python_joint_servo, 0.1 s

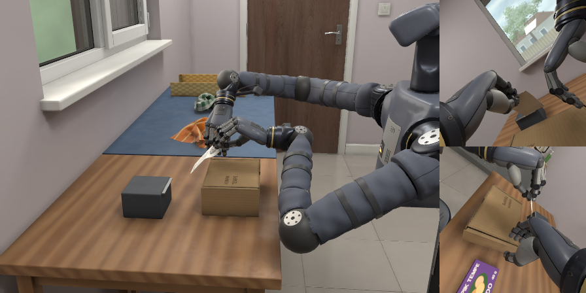R joints 87 45 -75 85 112 -74 -43, 566 -162 894, 0 1 -100, 16 99 1, 34, tips 15 22 125, 21 71 125, 4 71 125, -12 72 122, -28 74 109. L joints 60 12 -72 117 -28 -94 68, 568 -30 961, 83 0 -55, -55 0 -83, 0, tips 15 -39 124, 22 -49 125, 4 -50 126, -12 -46 121, -28 -49 109. Torso joints 532. Base. Camera 426 1117 1368, 11 -93 -34, -99 -12 -1
right.servo_j([1.517, 0.792, -1.318, 1.485, 1.954, -1.286, -0.742])
right.gripper.move(0.034)
right.move_thumb(0.015, 0.022, 0.125)
right.move_index(0.021, 0.071, 0.125)
right.move_middle(0.004, 0.071, 0.125)
right.move_ring(-0.012, 0.072, 0.122)
right.move_little(-0.028, 0.074, 0.109)
left.servo_j([1.045, 0.212, -1.252, 2.036, -0.492, -1.635, 1.181])
left.gripper.move(0.000)
left.move_thumb(0.015, -0.039, 0.124)
left.move_index(0.022, -0.049, 0.125)
left.move_middle(0.004, -0.050, 0.126)
left.move_ring(-0.012, -0.046, 0.121)
left.move_little(-0.028, -0.049, 0.109)
torso.move(0.532)
base.move(0.000, 0.000, 0.000)

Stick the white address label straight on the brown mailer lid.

right.move_index(0.021, 0.071, 0.126)
left.servo_j([1.031, 0.109, -1.309, 2.043, -0.581, -1.740, 1.158])
left.move_thumb(0.016, -0.056, 0.117)
left.move_index(0.020, -0.039, 0.120)
left.move_middle(0.005, -0.044, 0.123)
left.move_ring(-0.012, -0.045, 0.121)
